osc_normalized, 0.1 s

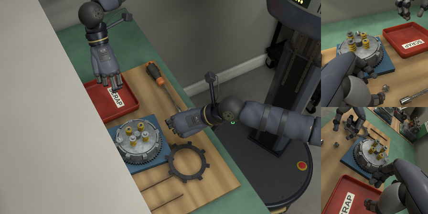R 488 -397 136, 0 0 -100, 50 87 0, 29, tips 15 25 125, 23 68 125, 6 69 126, -10 40 66, -22 39 59. L 439 -184 67, -24 -49 -84, -89 46 -1, 19, tips 15 -23 125, 15 -70 126, 6 -44 74, -10 -41 66, -22 -39 60. Base. Camera 999 203 1117, -44 -36 -82, -63 78 0

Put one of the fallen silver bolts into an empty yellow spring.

[0.000, 0.000, 0.000, 0.000, 0.000, 0.000, 0.40, 0.000, 0.000, 0.000, 0.000, 0.000, 0.000, 0.000, 0.000, 0.000, 0.000, 0.000, 0.000, 0.000, 0.000, 0.000, 0.000, 0.000, 0.000, 0.000, 0.000, 0.000, 0.62, 0.000, 0.000, 0.000, 0.000, 0.000, 0.000, 0.000, 0.000, 0.000, 0.000, 0.000, 0.000, 0.000, 0.000, 0.000, 0.000, 0.000, 0.000]
